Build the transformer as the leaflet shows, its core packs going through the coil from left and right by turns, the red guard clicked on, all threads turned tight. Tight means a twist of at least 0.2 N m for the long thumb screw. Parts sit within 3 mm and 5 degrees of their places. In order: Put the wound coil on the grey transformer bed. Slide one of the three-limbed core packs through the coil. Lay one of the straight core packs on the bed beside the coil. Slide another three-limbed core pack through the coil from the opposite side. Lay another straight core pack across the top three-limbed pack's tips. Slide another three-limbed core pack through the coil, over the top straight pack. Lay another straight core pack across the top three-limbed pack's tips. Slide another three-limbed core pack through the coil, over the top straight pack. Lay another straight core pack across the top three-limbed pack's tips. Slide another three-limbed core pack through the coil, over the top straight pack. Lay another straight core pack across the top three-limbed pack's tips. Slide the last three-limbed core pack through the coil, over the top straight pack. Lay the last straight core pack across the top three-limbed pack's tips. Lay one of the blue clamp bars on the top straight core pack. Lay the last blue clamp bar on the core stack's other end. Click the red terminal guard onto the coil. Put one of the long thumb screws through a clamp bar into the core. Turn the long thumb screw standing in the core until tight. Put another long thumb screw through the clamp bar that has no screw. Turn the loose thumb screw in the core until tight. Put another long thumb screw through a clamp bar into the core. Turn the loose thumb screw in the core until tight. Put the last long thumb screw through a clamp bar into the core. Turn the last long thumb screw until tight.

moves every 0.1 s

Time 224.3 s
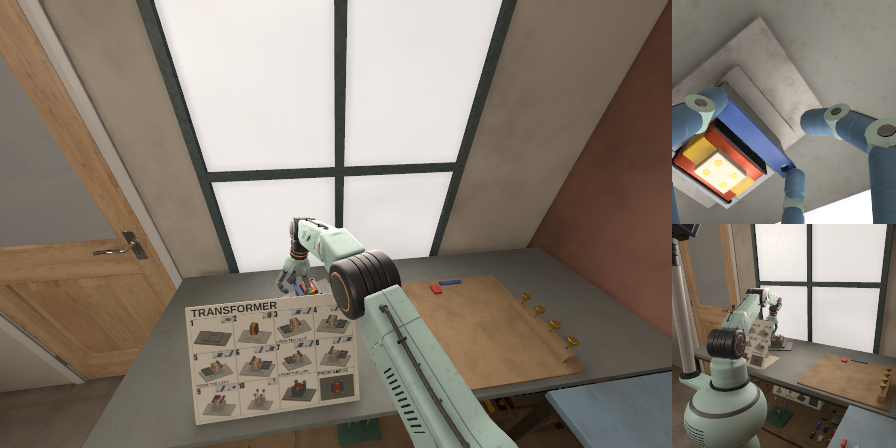C532 R460655388478597487419489557068t500446647i520511642m463533646e514573322

R503500502498501502500
R503500502498500502500
R502500502498500503500
R501500501
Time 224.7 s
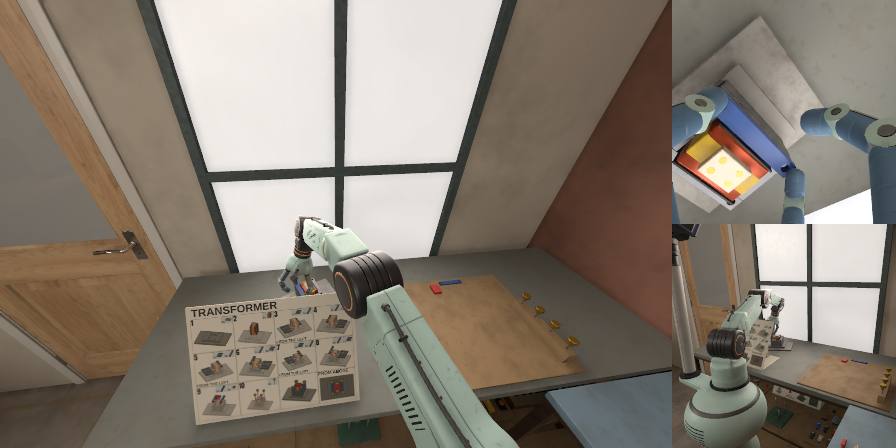C532 R461655389474595485420488558068t500446647i520511642m463533646e515575323

hold
hold
R500500500
R500501500
R500502500500501500500
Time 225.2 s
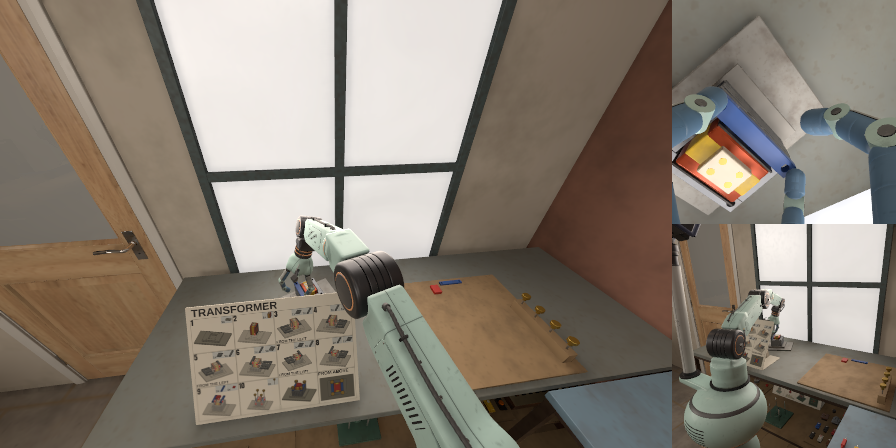C532 R461655389474595484420487558068t500446647i520511642m463533646e516575323

R500502500i501501500m516482496
Rt500511499i508505503m510486498
Rt500500501i523513505m496493500
Rt500493500i531518504m486498501
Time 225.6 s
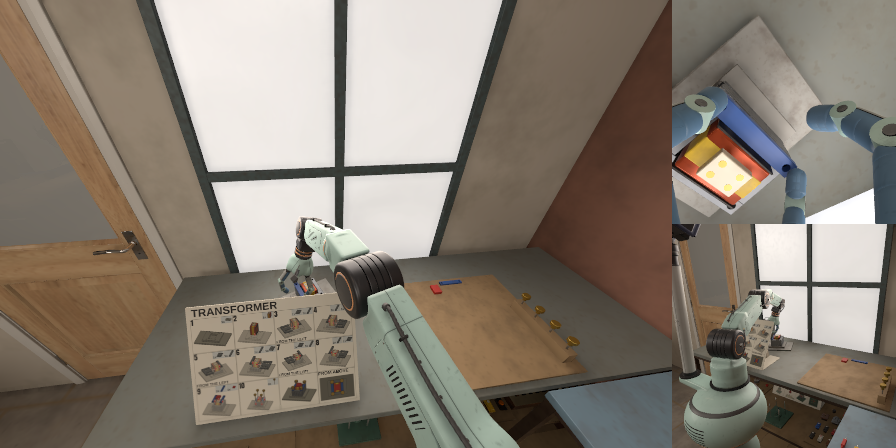C532 R461656389473595485420487559075t500446647i528516645m463533646e516575323

Rt500492500i526515502m484500500
Rt500492500m483501500
Rt500497500i506504499m487501499
Rm496499500
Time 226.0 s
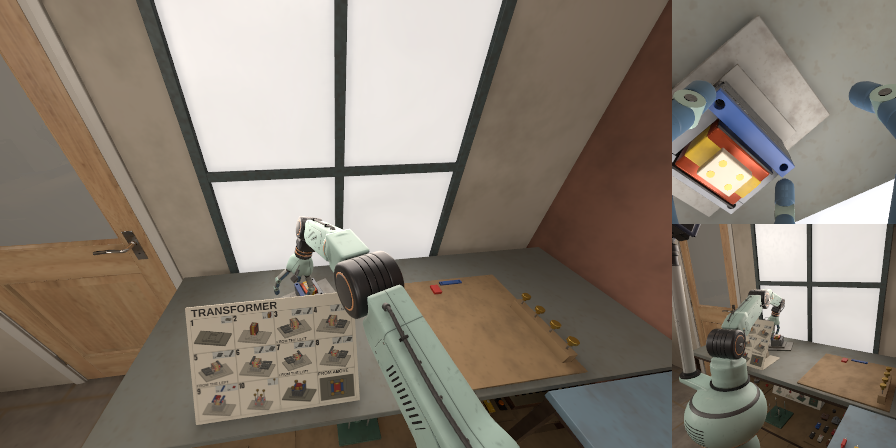C532 R461656389473595485420487559108t500437647i552530647m446532647e516575323

Rm501499500
R500498500m503499500
R500496500
R500493500m502500500
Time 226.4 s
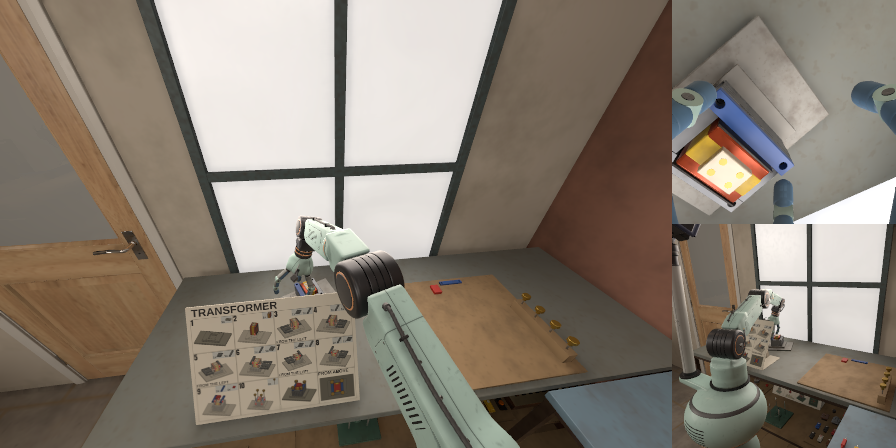C532 R461655389473595485420487559108t500438647i553531646m445531646e516575323

R500491500
R500488500
R500487500
R500491500
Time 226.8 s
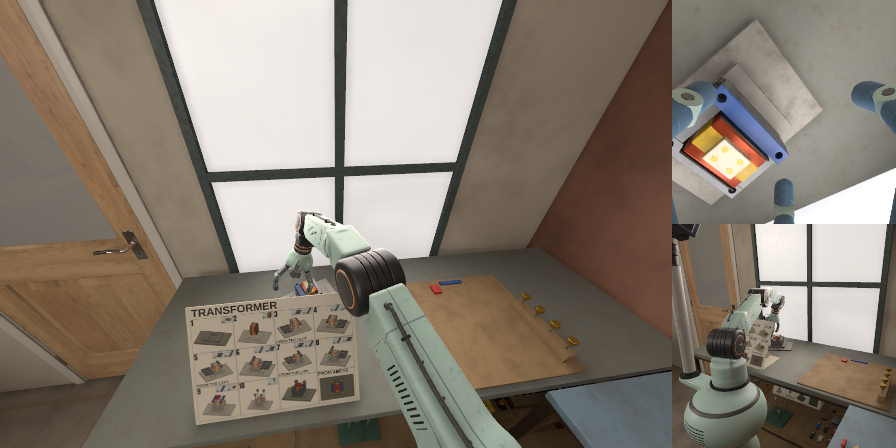C532 R461650389473595485420487559108t500438647i553531646m446531647e516573323

hold
hold
hold
R504492501
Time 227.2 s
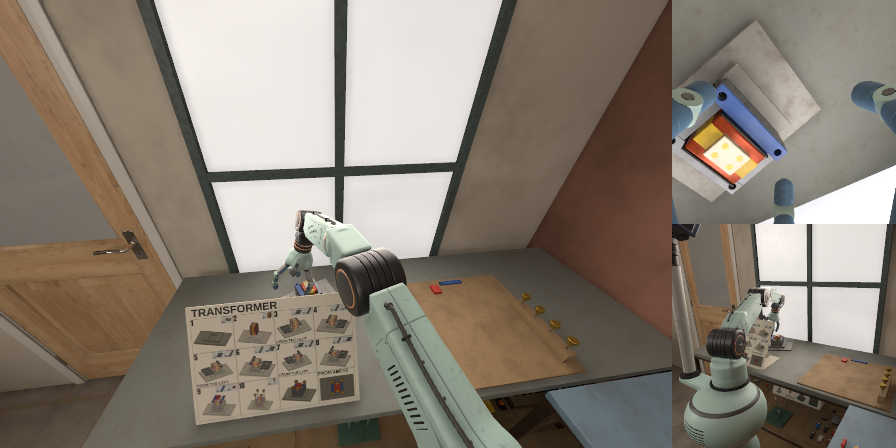C532 R461649389474595485420487559108t500438647i553531646m446531647e516573322

R509484502500501500500
R521485505499505499500
R534492509499510498500
R543499512499514496500
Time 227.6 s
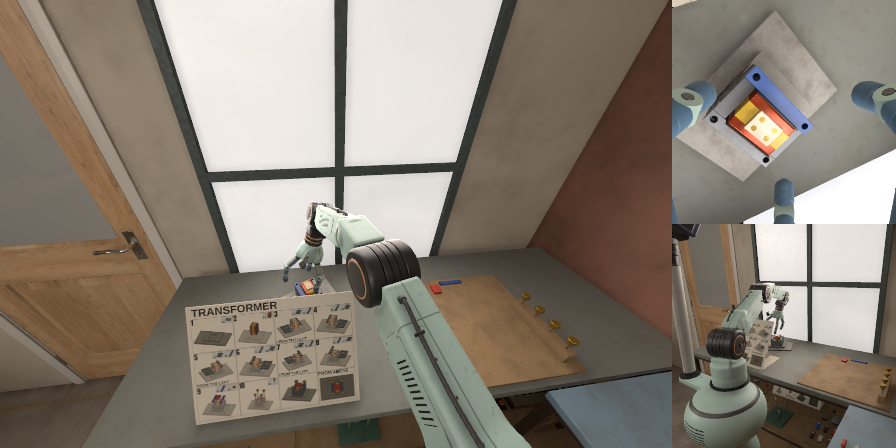C532 R470644392474595486425489565108t500438647i553531646m446531647e521567322

R550504512499517495500
R553507513499520495500
R553507514499521495500
R554508514499523495500
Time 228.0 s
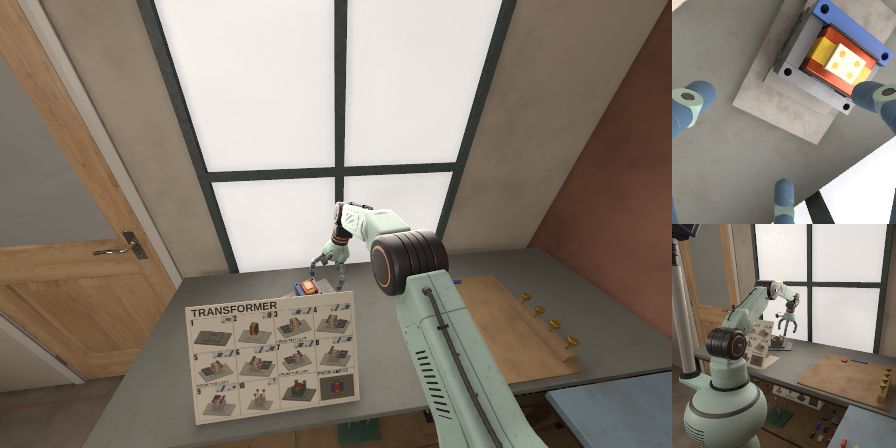C532 R496647399478597492450495587108t500438647i553531646m446531647e531562323

R553507513500524495500
R553507513501525495500
R553508513501526495500
R554508514501527496500
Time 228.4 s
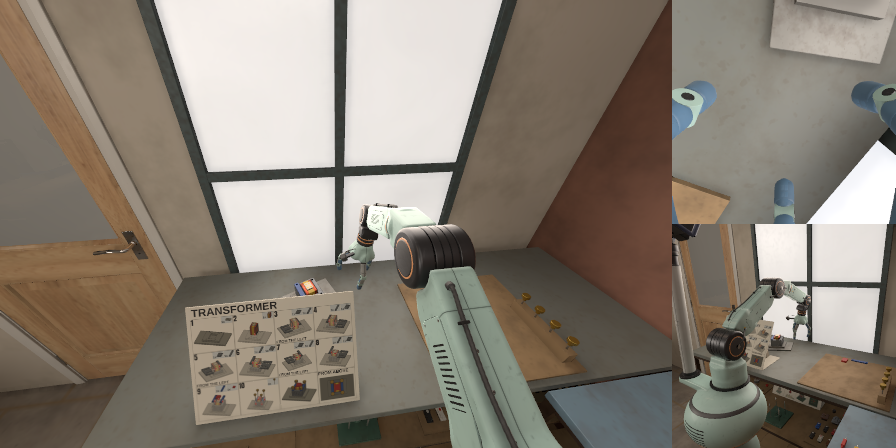C532 R520650406483598501487497599108t500438647i553531646m446531647e541559324

R554507514501527496500
R553507514501527497500
R553508514502527497500
R554508514502526498500
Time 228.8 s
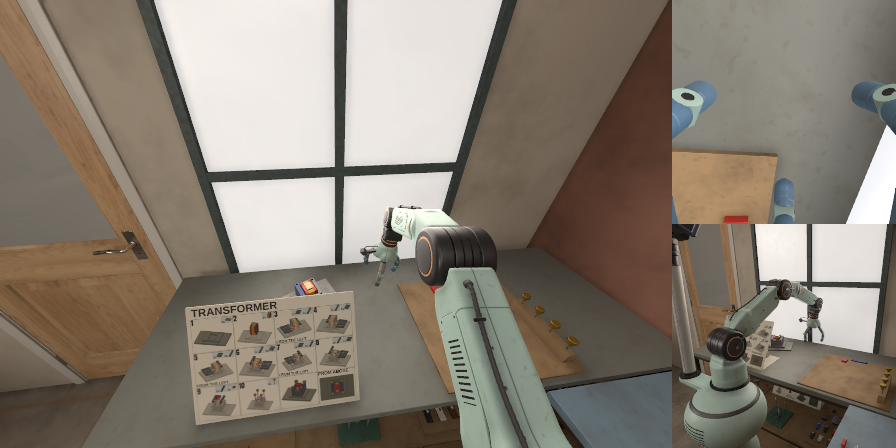C532 R541653412488599508524495597108t500438647i553531646m446531647e551561326

R554508514503525499500
R554508514503524499500
R553508513503523499500
R551508513503521500500
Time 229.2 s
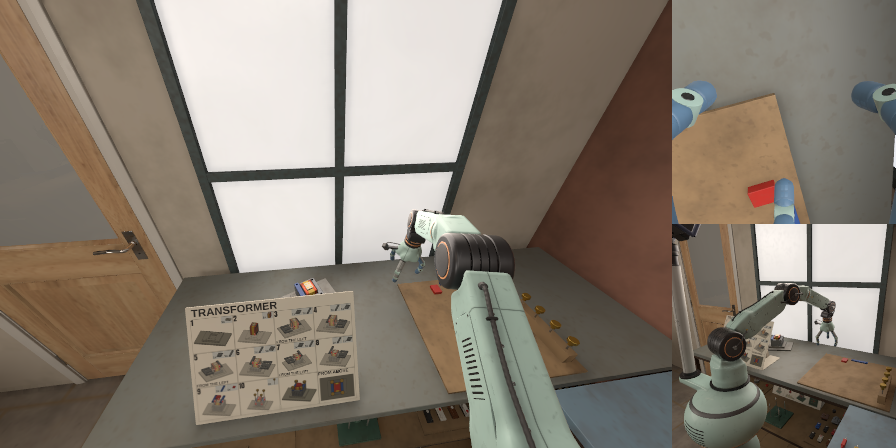C532 R565657419493599515558492581108t500438647i553531646m446531647e562566328

R548507513503518500500
R543506512503515500500
R534505509502511500500
R525504506502508500500
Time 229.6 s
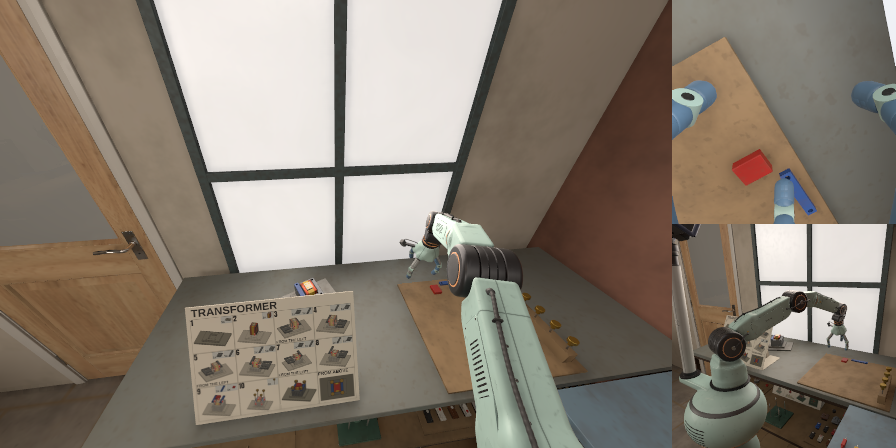C532 R585659425496598520576490564108t500438647i553531646m446531647e570574330

R519503505502506500500
R510501503
hold
hold
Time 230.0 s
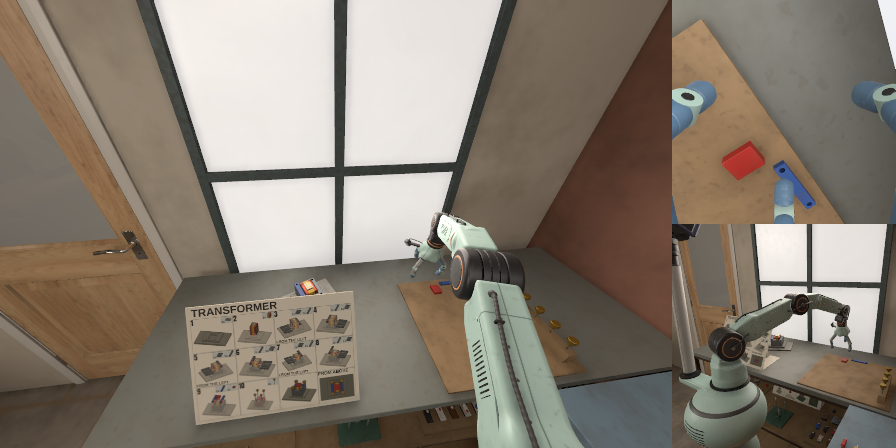C532 R589660426496598521578490561108t500438647i553531646m446531647e573577330

hold
B500498500
B500493500
B500487500
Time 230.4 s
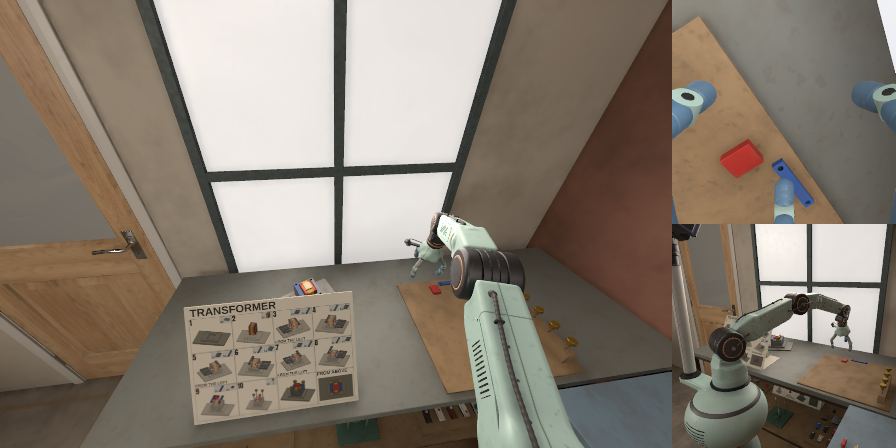C532 R589660426497598521578489561108t500438647i553531646m446531647e573577330

B499480500
B499474500
B499470500
B500468500
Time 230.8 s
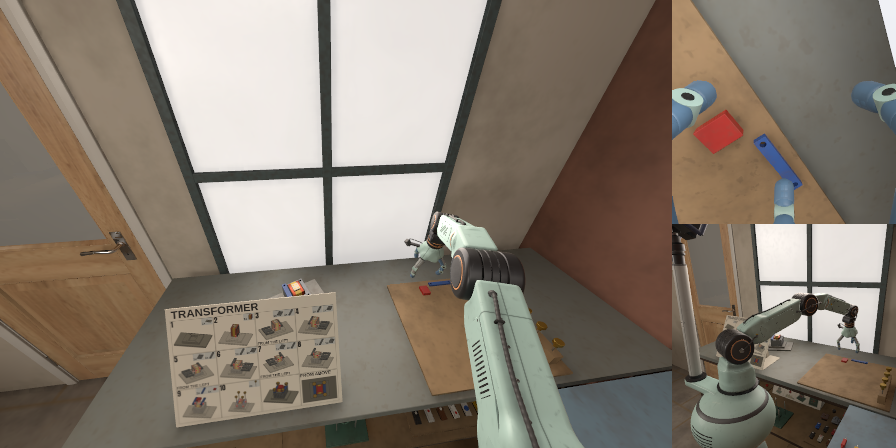C532 R588660426497598521578489561108t500438647i553531646m446531647e571577330

B500467500
B499468500
B499471500
B499476500
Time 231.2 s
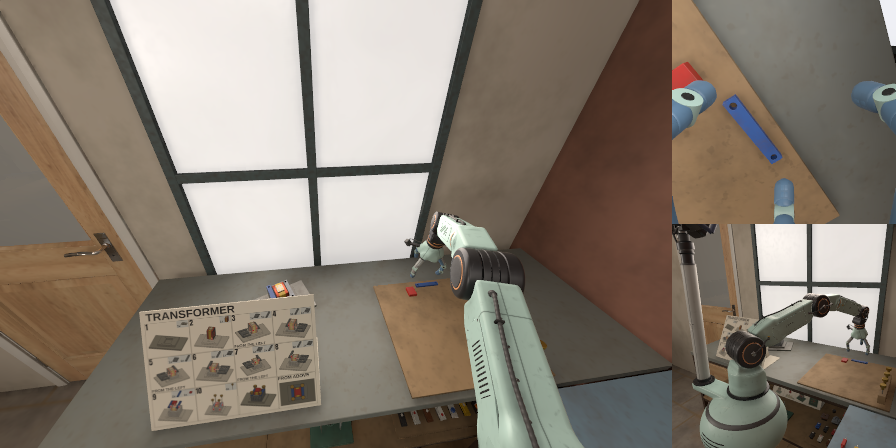C532 R588660426496598521578490561108t500438647i553531646m446531647e571577330

B500482501
B500488501
hold
hold
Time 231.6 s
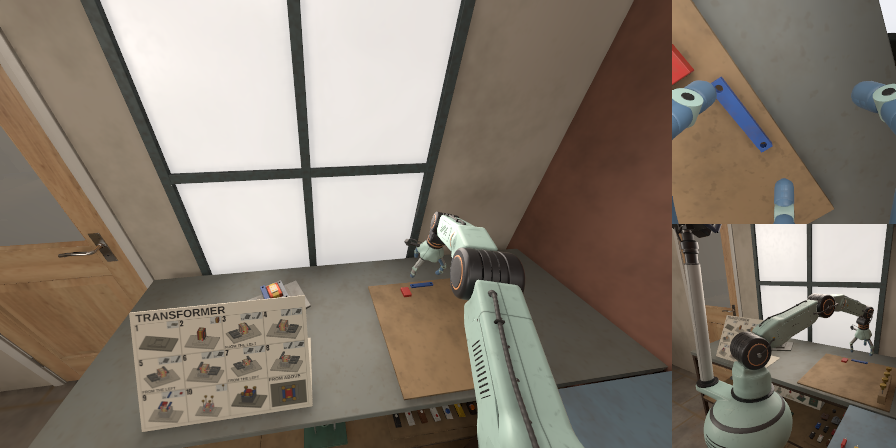C532 R588660426496598521578490562108t500438647i553531646m446531647e572577330

hold
hold
hold
hold
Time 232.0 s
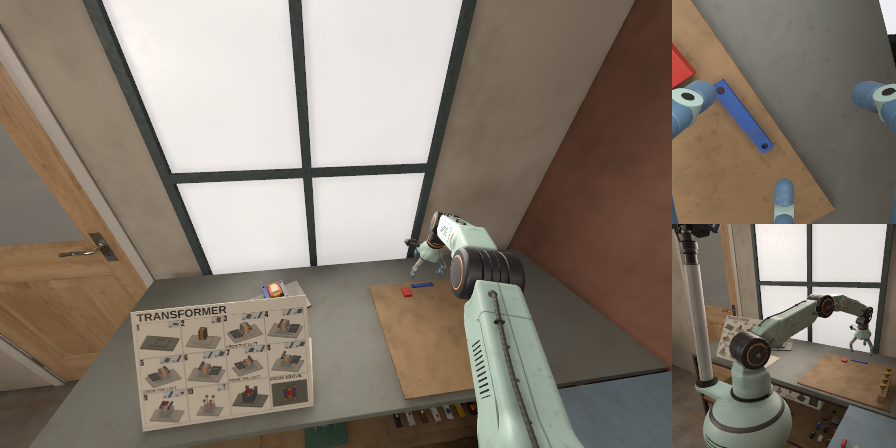C532 R588660426496598521578489561108t500438647i553531646m446531647e573577330

hold
hold
R500506499
R499513498
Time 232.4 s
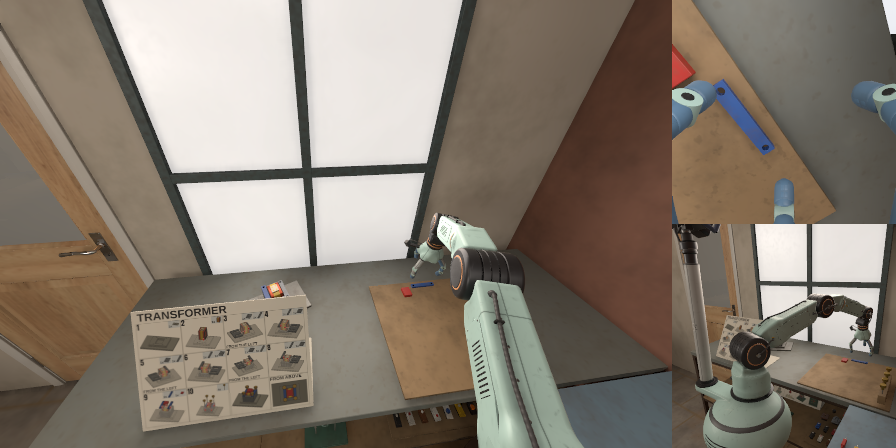C532 R589662425497598521578489561108t500438647i553531646m446531647e573577330

R499518498
R499519499
R500517499
R500515499
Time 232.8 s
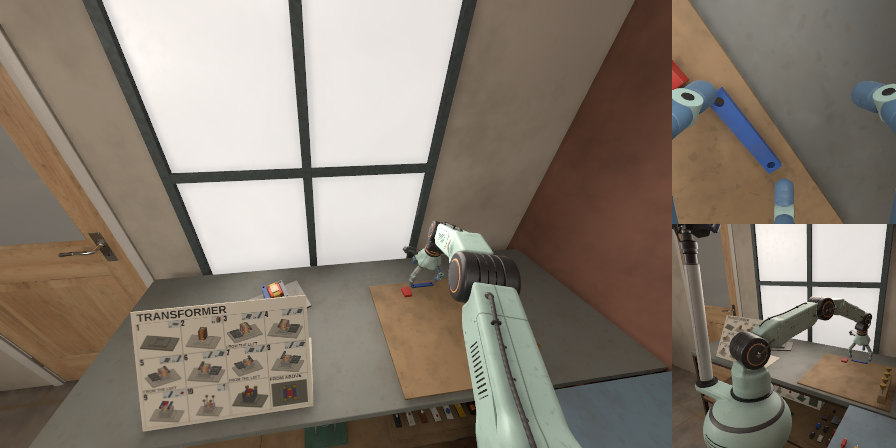C532 R588670425497598521578489561108t500438647i553531646m446531647e573580331

R500512500
R500508500t500505500i495497500m505497500
R500504500t500512500i489494500m510494500
Rt500499500i489494500m511494500
